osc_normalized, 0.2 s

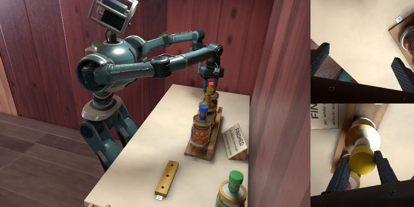R 544 71 279, 0 1 -100, -83 -55 0, 42. L 404 381 279, 0 0 -100, 64 -77 0, 110. Base. Camera 653 -1095 791, -29 83 -47, 94 34 2

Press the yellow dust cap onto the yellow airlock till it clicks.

[-0.004, 0.007, -0.096, -0.012, -0.005, 0.000, 0.39, 0.000, 0.000, 0.000, 0.000, 0.000, 0.000, -1.00, 0.000, 0.000, 0.000]
